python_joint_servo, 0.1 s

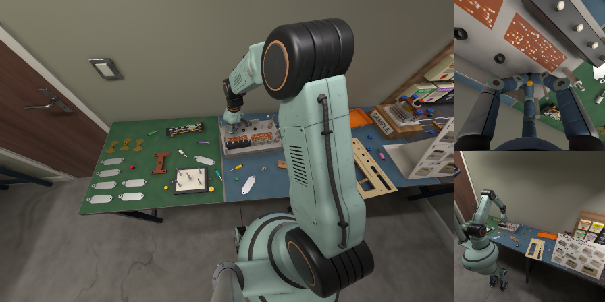R joints -14 39 95 -1 42 -86, 515 132 91, -1 0 -100, -19 98 0, 6, tips 0 -11 146, 10 6 146, -10 5 146. Torso joints 318. Base. Head -5 60. Camera 35 204 713, 50 -4 -87, -9 -100 0
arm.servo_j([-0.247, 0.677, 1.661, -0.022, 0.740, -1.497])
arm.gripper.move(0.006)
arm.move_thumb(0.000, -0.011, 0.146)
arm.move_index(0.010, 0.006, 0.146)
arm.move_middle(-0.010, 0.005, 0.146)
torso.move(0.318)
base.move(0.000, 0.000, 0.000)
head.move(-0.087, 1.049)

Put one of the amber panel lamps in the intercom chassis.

arm.servo_j([-0.247, 0.681, 1.661, -0.022, 0.735, -1.497])
arm.gripper.move(0.000)
arm.move_thumb(0.000, 0.001, 0.139)
arm.move_index(-0.006, -0.003, 0.136)
arm.move_middle(0.006, -0.004, 0.135)
head.move(-0.090, 1.046)
